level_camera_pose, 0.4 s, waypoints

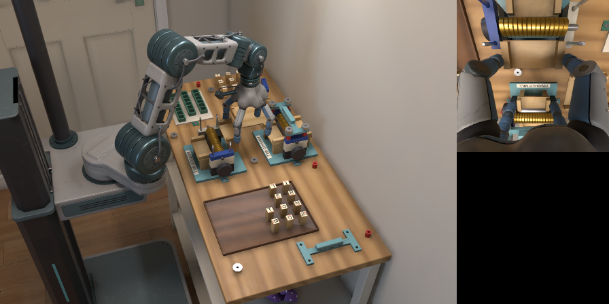R 64 1012 1236, 0 100 0, 46 0 89, 127, tips 0 -80 158, 81 0 158, 0 66 160, -67 0 160. Base. Camera 1141, 0 68 74, 100 0 0
R516753559500600500546500589127t500500500i500500500m500500500r500500500 B500500500

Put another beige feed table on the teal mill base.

R516762559500600500546500589113t500508501i487500502
